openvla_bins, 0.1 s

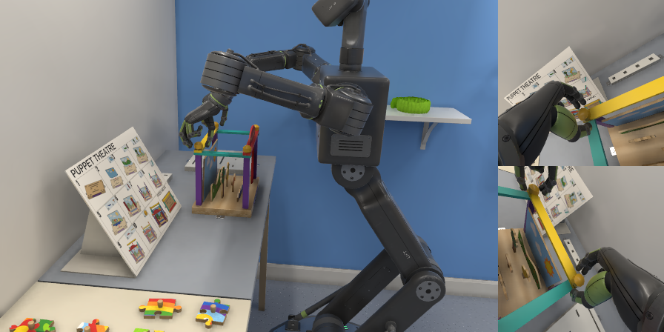R -123 -155 1630, -2 95 32, -88 13 -46, 38, tips 15 21 124, 24 73 126, 7 73 125, -10 40 66, -21 39 60. L -154 -70 1376, -3 94 33, 100 1 4, 37, tips 15 -21 124, 24 -73 125, 6 -73 125, -10 -41 66, -22 -39 59. Base. Camera 1413, 2 -95 -32

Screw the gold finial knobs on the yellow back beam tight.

128 127 128 128 100 118 99 128 128 128 128 128 128 128 128 128 128 128 128 128 128 128 128 128 128 129 99 119 99 128 128 128 128 128 128 128 128 128 128 128 128 128 128 128 128 128 128
